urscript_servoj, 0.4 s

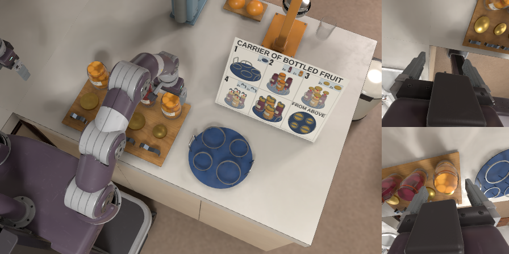R joints 0 48 14 82 0 36 1, 521 -187 1053, -1 0 -100, -1 -100 0, 94. L joints 23 7 18 122 0 34 -23, 332 304 1183, 0 0 -100, 0 -100 0, 94. Torso joints 903. Base. Camera -11 -515 2330, 33 15 -93, 41 -91 0
servoj([-0.0019, 0.8415, 0.2378, 1.4364, 0.0015, 0.6358, 0.0091]) # right
rq_move(0) # right
servoj([0.4027, 0.1185, 0.3086, 2.1296, 0.0007, 0.5855, -0.4033]) # left
rq_move(0) # left
set_torso([0.903])
set_base([0.000, 0.000, 0.0000])

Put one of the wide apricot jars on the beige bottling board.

servoj([0.0025, 0.9556, 0.2709, 1.3751, 0.0083, 0.5417, 0.0056]) # right
